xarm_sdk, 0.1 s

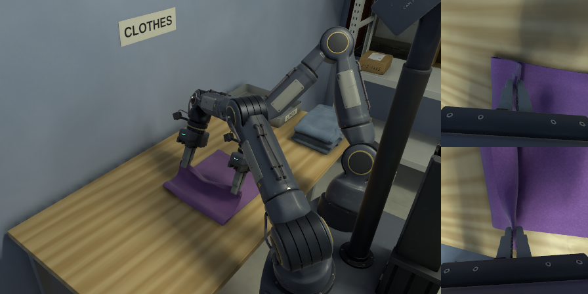R 364 2 71, 1 42 -91, -4 -91 -42, 6. L 576 -6 69, 1 42 -91, -3 -91 -42, 5. Base. Camera -135 801 842, 48 -68 -55, -80 -59 3
right.set_servo_cartesian([363.8, 2.2, 70.5, -155.3, 0.5, -2.2])
right.set_gripper_position(43)
left.set_servo_cartesian([575.8, -6.0, 69.0, -155.0, 0.1, -2.1])
left.set_gripper_position(42)
base.move(0.0, 0.0, 0.0)

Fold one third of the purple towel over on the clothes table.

right.set_servo_cartesian([362.8, -7.5, 56.6, -152.1, 0.1, -2.2])
right.set_gripper_position(53)
left.set_servo_cartesian([575.0, -15.8, 56.0, -151.9, 0.3, -2.6])
left.set_gripper_position(53)
base.move(0.0, 0.2, 0.0)
